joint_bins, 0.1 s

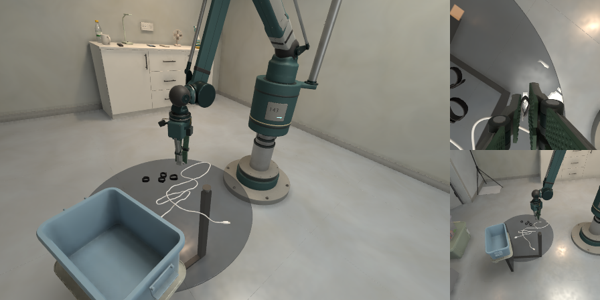R joints 41 55 163 0 90 -121, 590 -493 31, 0 0 -100, -98 18 0, 10. Torso joints 68. Camera 1387 -290 582, -86 0 -51, -6 99 10

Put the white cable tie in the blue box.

128 122 124 128 128 128 0 128
